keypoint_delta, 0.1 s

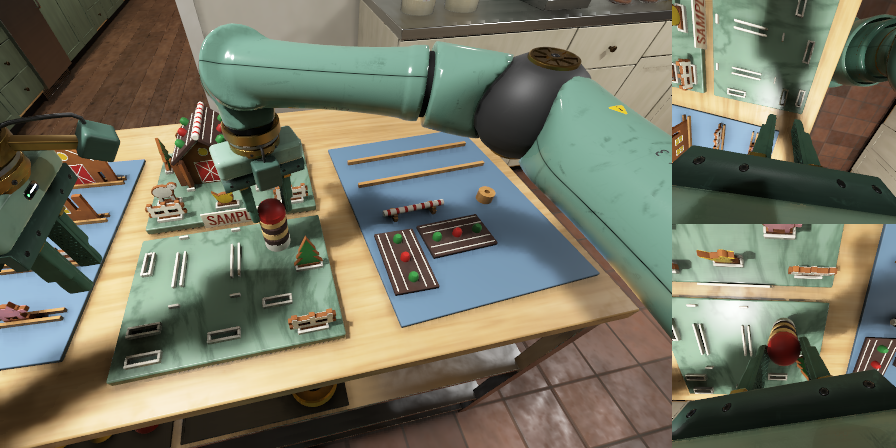R -103 349 339, 0 100 0, 89 0 45, 43. L -267 274 178, 0 100 0, 20 0 -98, 23. Base. Head -12 49. Camera 454, 0 75 66, 100 0 0

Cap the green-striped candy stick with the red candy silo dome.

R500501500504499503496499499 L495501500 B500500500 E500500
